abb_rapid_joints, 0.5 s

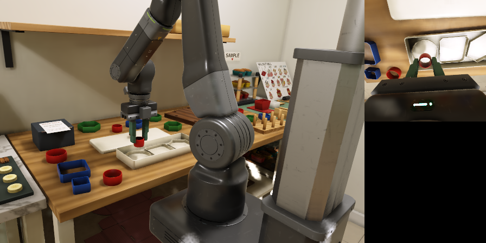R joints -11 24 113 0 43 12, 403 2 941, 0 0 -100, -1 -100 0, 34. Torso joints 471. Base. Camera -305 473 1270, 70 -65 -30, -67 -74 6
MoveAbsJ [-11.3,24.3,113.3,0.2,42.6,12.0], vmax, fine, tool0;
g_MoveTo 34.5;
Set_torso [471.1];
Set_base [0.0,0.0,0.0];

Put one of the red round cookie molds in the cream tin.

MoveAbsJ [-11.4,25.4,113.8,0.2,40.9,12.1], vmax, fine, tool0;
g_MoveTo 30.1;
Set_base [-0.2,0.2,0.0];
